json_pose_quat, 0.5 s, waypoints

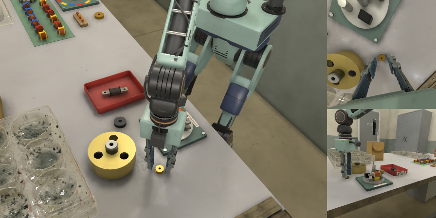R 654 170 35, 0 -1 -100, -37 93 0, 36. Base. Camera 1084 451 755, -59 -39 -71, -59 80 5
{"arm": {"position": [0.654, 0.170, 0.035], "rotation": [0.002, 0.187, -0.982, 0.003], "gripper": 0.036}, "base": [0.000, 0.000, 0.000]}

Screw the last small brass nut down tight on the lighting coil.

{"arm": {"position": [0.654, 0.170, 0.027], "rotation": [0.001, 0.187, -0.982, 0.003]}}
